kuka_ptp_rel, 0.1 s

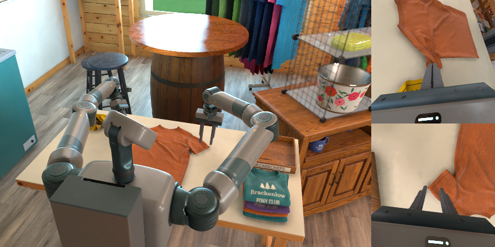R joints 104 27 -103 80 -75 82 -129, 700 -153 44, 0 6 -100, 0 100 6, 41. L joints 91 21 -102 24 -46 111 -75, 715 259 26, -42 -50 -76, -87 0 49, 3. Torso joints 527. Base. Camera -658 -340 1045, 82 18 -55, 23 -97 2

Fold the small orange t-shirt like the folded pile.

L: GRIP(1.2)
